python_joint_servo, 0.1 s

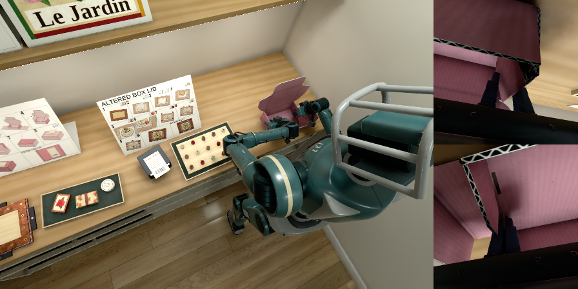R joints 8 14 -8 101 15 -85 3, 474 -239 28, 36 6 -93, -14 99 0, 2. L joints 47 5 -91 92 6 -89 97, 439 -49 53, 66 6 -75, -12 99 -3, 22. Torso joints 474. Base. Camera -33 469 1063, 36 -18 -91, -25 -96 9
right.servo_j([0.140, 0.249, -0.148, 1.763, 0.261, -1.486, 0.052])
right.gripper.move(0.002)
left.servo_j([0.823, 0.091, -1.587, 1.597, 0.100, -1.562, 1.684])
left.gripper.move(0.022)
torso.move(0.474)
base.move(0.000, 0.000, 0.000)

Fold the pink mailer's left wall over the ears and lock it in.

right.servo_j([0.150, 0.246, -0.150, 1.740, 0.270, -1.495, 0.048])
right.gripper.move(0.000)
left.servo_j([0.818, 0.095, -1.587, 1.559, 0.128, -1.548, 1.666])
left.gripper.move(0.012)
torso.move(0.473)
